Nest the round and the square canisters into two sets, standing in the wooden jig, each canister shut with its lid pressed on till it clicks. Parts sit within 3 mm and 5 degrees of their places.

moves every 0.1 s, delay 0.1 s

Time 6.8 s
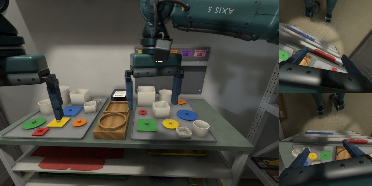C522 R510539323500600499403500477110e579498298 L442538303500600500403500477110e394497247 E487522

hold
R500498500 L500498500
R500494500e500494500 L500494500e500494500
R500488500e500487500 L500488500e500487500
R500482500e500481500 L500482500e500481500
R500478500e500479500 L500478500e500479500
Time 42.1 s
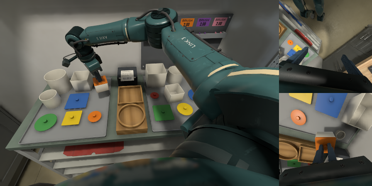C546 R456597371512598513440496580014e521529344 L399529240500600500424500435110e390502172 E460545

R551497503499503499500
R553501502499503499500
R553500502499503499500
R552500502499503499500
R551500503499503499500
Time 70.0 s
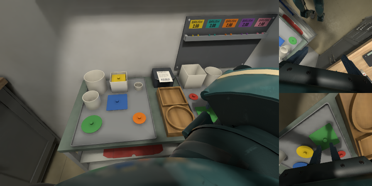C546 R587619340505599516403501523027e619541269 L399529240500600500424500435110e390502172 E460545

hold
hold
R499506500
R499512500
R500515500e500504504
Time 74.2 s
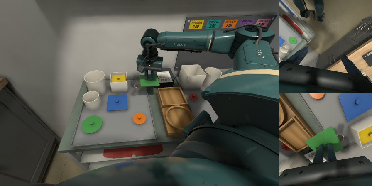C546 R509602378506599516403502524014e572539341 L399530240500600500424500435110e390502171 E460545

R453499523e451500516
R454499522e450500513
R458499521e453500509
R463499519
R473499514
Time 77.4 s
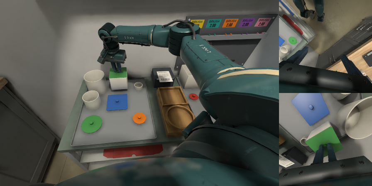C546 R472599391505598517403501523014e535538347 L399529240500600500424500435110e390502172 E460545

hold
hold
hold
R501493500
R502485500
R509476501
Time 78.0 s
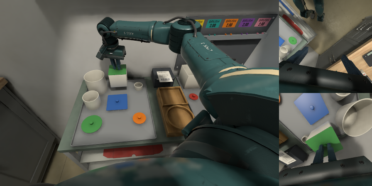C546 R472595391505598516403502523013e535536347 L399529240500600500424500435110e390502171 E460545

R518471501
R532475503
R544484504
R551491506
R551493506
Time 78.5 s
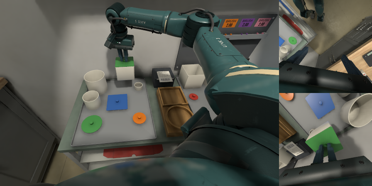C546 R488584393505598517403501523013e552533346 L399529240500600500424500435110e390502171 E460545

R551494505
R552494505
R552494505
R552493505
R552493505500501500500
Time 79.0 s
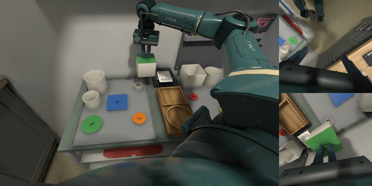C546 R516582396505599516403501523013e574534340 L399529240500600500424500435110e390502171 E460545

R552494505
R552494506
R551494506
R551494505
R552494505
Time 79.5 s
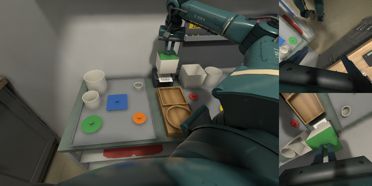C546 R544579399505599516403501523013e588536331 L399529240500600500424500435110e390502171 E460545

R552494505
R552494506
R552493506
R550494505500501499500
R543495504
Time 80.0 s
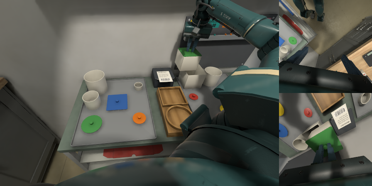C546 R572576401505599516403501523013e596538324 L399529240500600500424500435110e390502171 E460545

R534498503
R521503502
R510507501
R503505500
hold
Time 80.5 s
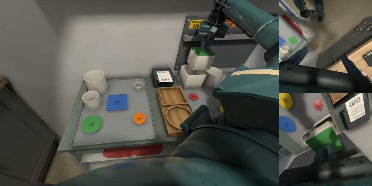C546 R585577403505599516403502524013e598538322 L399529240500600500424500435110e390502171 E460545

hold
R495500498
R491502497
R490505497
R491508496
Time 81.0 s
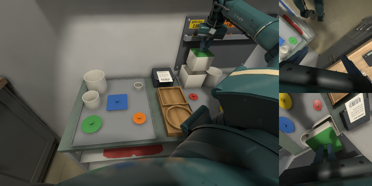C546 R583578402505599516403502524013e598538322 L399529240500600500424500435110e390502171 E460545

R494510497
R498512499501499500500
R499517500
R500523500
R500525500
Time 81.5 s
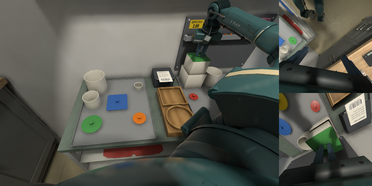C546 R581586401505598517403501523013e599539321 L399529240500600500424500435110e390502171 E460545

R500525500
R500525499
R500525499
R500525499
R500524500
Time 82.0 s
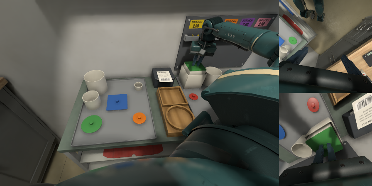C546 R581601401506598517403502523013e599540321 L399529240500600500424500435110e390502171 E460545

R501517500
R500510499
hold
hold
R500501500
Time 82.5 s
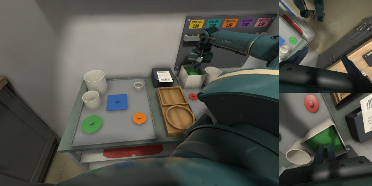C546 R581607401506598517403502523013e599540321 L399529240500600500424500435110e390502172 E460545

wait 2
R500500500
R500499500499500500513
hold
R500499501500500500500
hold
R500500500
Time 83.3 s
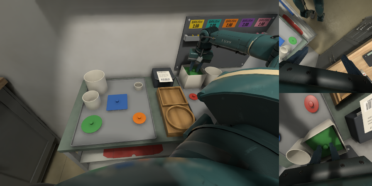C546 R581607401505598516403501523026e599540322 L399529240500600500424500435110e390502172 E460545

hold
hold
R500494500
R499487500
R495480498
R488477495
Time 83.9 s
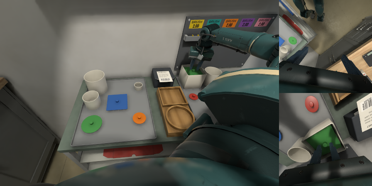C546 R580602401505598516403501523026e599539321 L399529240500600500424500435110e390502171 E460545

R476484491
R465495487500499500500
R457502484500498500500
R453504482500498500500
R451505481499498500500
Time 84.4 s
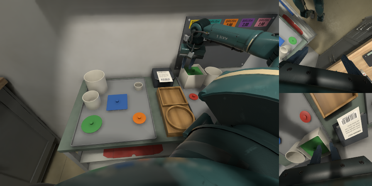C546 R561599394505598517402502521026e599539322 L399529240500600500424500435110e390502172 E460545

R452506481499498500500
R451506482500498501500
R452505482500497501500
R451505481500497500500
R451505481500497500500
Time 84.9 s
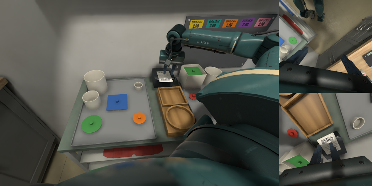C546 R535602384505598517401502517026e591540329 L399529240500600500424500435110e390502172 E460545

R452505482e477500519
R452505482499498500500e472499520
R451504482500497501500
R452505481500497501500
R452505481500497500500
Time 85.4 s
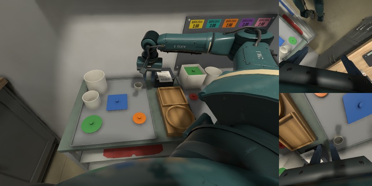C546 R509604374504598518401501512026e576541339 L399529240500600500424500435110e390502172 E460545

R452506481
R451505482500498500500
R451505482500498501500e459503512
R453508482500498501500e460503509
R457512483500498500500e461505506
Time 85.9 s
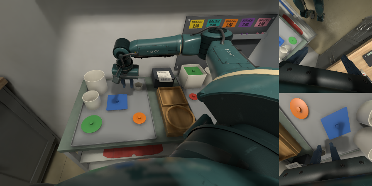C546 R482608364503598518400501509026e554544346 L399529240500600500424500435110e390502171 E460545

R467520487499498500500e468510503
R478527492e478512501
R489525496e488510500
R495517498501499501500
R499508500
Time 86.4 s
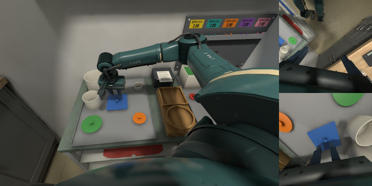C546 R472619360503598518400502507026e543548347 L399529240500600500424500435110e390502171 E460545

hold
hold
hold
R501506500
R501512500
R500514500
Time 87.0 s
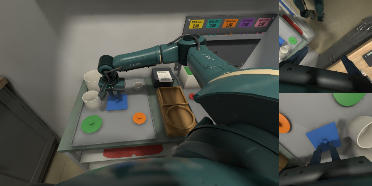C546 R472622360502598518400501506026e543550347 L399529240500600500424500435110e390502172 E460545

R499513500
R500512500
R501510500
R500506501
hold
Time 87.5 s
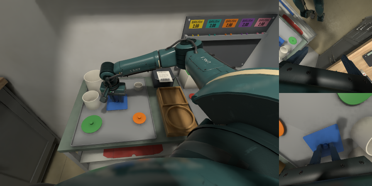C546 R472628360502598518400501506026e542552346 L399529240500600500424500435110e390502172 E460545

R500501500
R500500499500500500473
hold
hold
hold
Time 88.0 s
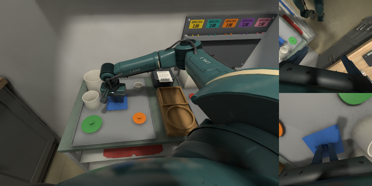C546 R472628360502598518400501506015e542552346 L399529240500600500424500435110e390502172 E460545

R500499501
R500494501
R501485500
R504472501
R509462503
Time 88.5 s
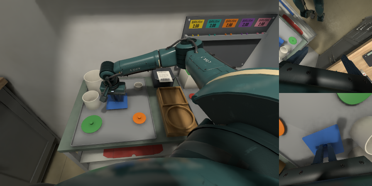C546 R472624361502598518400501506014e544549346 L399529240500600500424500435110e390502171 E460545

R519459507
R530462511
R539471515499501500500
R545482518
R549489519
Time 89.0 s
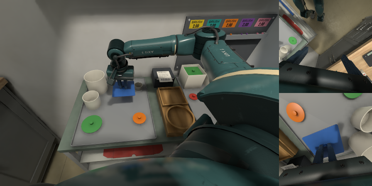C546 R487605366502598517400501507014e562542344 L399529240500600500424500435110e390502172 E460545

R550492519500500499500
R550494519
R550494519
R550494519
R549493520
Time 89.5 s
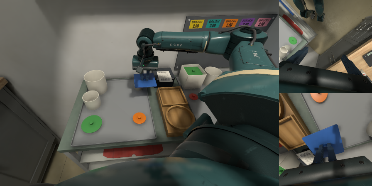C546 R514601376502599517400501507014e582541335 L399529240500600500424500435110e390502171 E460545

R549493520500501500500
R550494519
R551494519
R550493519
R549493519
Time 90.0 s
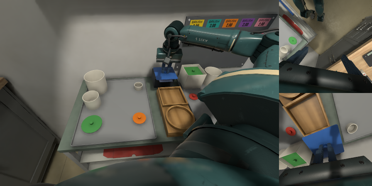C546 R541597387502599517400501507014e595539325 L399529240500600500424500435110e390502171 E460545

R550493519
R550493520
R550493519
R549493519
R548494518500501499500
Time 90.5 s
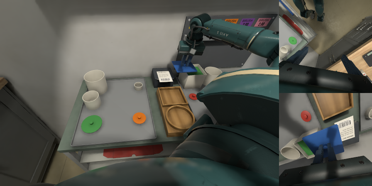C546 R568593397502599516400501507014e600539320 L399529240500600500424500435110e390502171 E460545

R541498516
R531502513
R518508508
R508511503
R502508500
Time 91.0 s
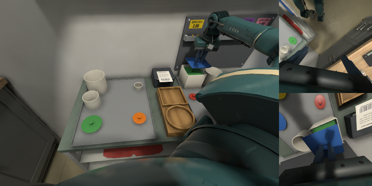C546 R585594403503599516400501508014e599539321 L399529240500600500424500435110e390502171 E460545

hold
hold
hold
R496502498
R492504496501499500500
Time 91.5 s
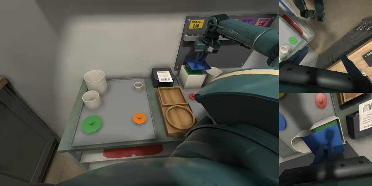C546 R585596403503599516400501508014e599539321 L399529240500600500424500435110e390502171 E460545

R491507495
R492510495
R495511497
R498510499
R499509500
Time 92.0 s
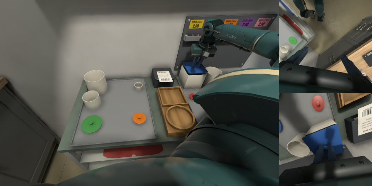C546 R581601401503599517400502507014e600539320 L399529240500600500424500435110e390502171 E460545

R500508500
R500509500
R500509500
R500510500
R500512500
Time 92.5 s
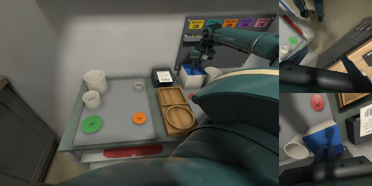C546 R582604402503598518400501507014e600539321 L399529241500600500424501435110e390502172 E460545

hold
hold
R500507500
R500501500
R500491500
R500480500
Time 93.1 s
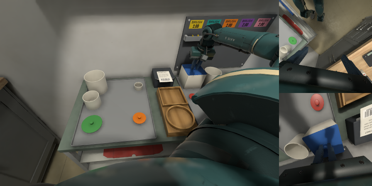C546 R581603401503598517400501507014e600539320 L399529240500600500424500435110e390502171 E460545

R499469500
R500466500
R500469500
R500476500
R500486500
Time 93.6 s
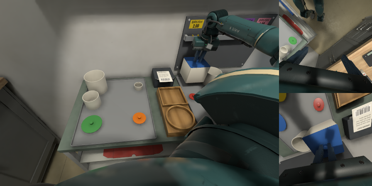C546 R581589401503599517400501507014e600538320 L399529240500600500424500435110e390502171 E460545

R499494500
hold
hold
hold
R500493499
R499486498
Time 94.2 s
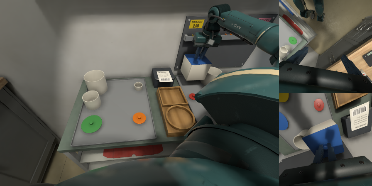C546 R581587401503599517400501507014e600538320 L399529240500600500424500435110e390502171 E460545

R494476494
R488471488
R479475478
R472484469
R468490464
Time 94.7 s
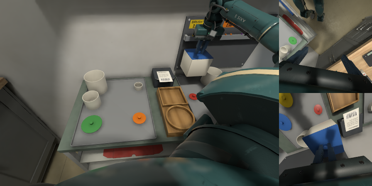C546 R574576394503598517400502507014e603537317 L399529240500600500424500435110e390502171 E460545

R466494463e508501490
R464495462e506502493
R465496463e503502496
R467501464
R470508467
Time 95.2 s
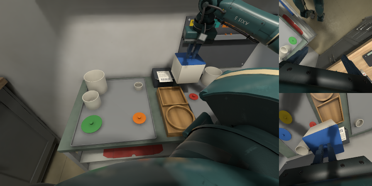C546 R556573375503598518400502508014e605537313 L399529240500600500424500435110e390502171 E460545

R477518475
R485526484
R493524492
R497515497
R499506499
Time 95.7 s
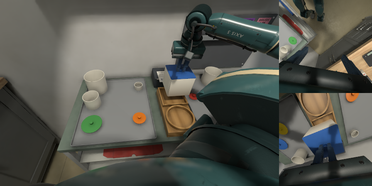C546 R547584365503598517400502508014e606537312 L399529240500600500424500435110e390502171 E460545

hold
hold
R498500496
R495502492
R494505491
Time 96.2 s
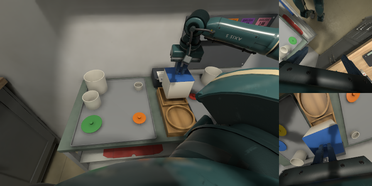C546 R546585364503598517400502507014e606537312 L399529240500600500424500435110e390502171 E460545

R494506492
R497507494
R499506498
R500506500
R500506500
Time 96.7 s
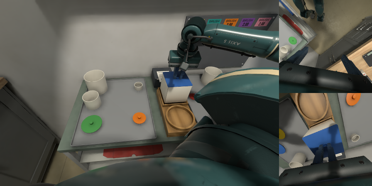C546 R545590362503598517400502507014e606537312 L399529240500600500424500435110e390502171 E460545

R500507499
R500506499
R500506499501500500500
R500505500
hold
